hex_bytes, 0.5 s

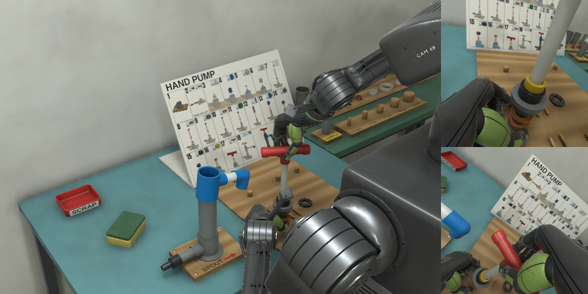R 152 680 1060, -2 100 -2, -58 0 81, 7, tips 26 37 122, 22 65 127, 3 53 124, -10 43 56, -22 42 50. L 146 882 1054, 61 65 45, 59 1 -81, 19, tips 17 -23 124, 15 -70 125, 7 -45 64, -10 -41 58, -22 -41 53. Base. Camera 902, 0 53 85, 100 0 0

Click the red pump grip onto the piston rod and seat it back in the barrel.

8027F97E0800800800FF57DB7E281E80682581980282581A800800800800800800804806800800800800F5B7FF81D80D7F77F08088008008008037EC7ED800800800800800800
